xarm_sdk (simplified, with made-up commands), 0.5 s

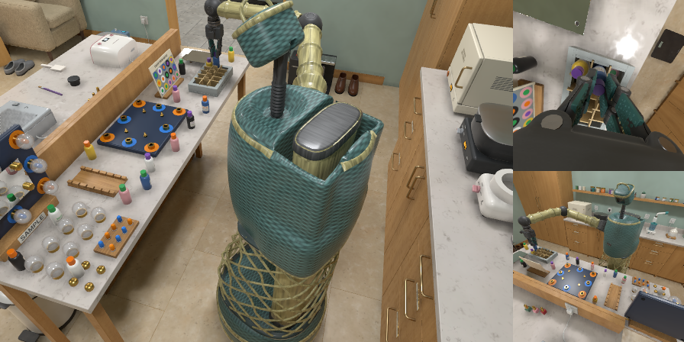R 809 -512 135, 0 0 -100, -92 -38 0, 17. Base. Camera -458 755 1015, 43 -57 -70, -78 -63 2
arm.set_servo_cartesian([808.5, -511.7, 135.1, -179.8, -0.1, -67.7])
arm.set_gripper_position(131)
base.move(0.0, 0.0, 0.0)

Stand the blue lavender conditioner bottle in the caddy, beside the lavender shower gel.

arm.set_servo_cartesian([808.5, -512.3, 96.9, -179.7, 0.0, -67.7])
arm.set_gripper_position(88)
